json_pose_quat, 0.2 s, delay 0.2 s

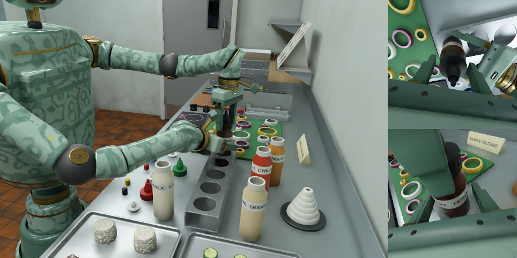R 602 153 966, 45 79 -41, 87 -50 0, 72. L 601 153 1037, -1 0 -100, -43 -90 1, 60. Base. Camera 716 -713 1387, -23 89 -39, 97 26 2
{"right": {"position": [0.602, 0.153, 0.966], "rotation": [0.274, -0.727, -0.419, -0.471], "gripper": 0.072}, "left": {"position": [0.601, 0.153, 1.037], "rotation": [0.002, 0.975, -0.221, -0.003], "gripper": 0.060}, "base": [0.000, 0.000, 0.000]}

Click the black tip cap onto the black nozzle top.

{"right": {"position": [0.589, 0.131, 0.985], "rotation": [0.275, -0.726, -0.420, -0.470]}, "left": {"position": [0.600, 0.153, 1.066], "rotation": [0.003, 0.975, -0.222, -0.003]}}
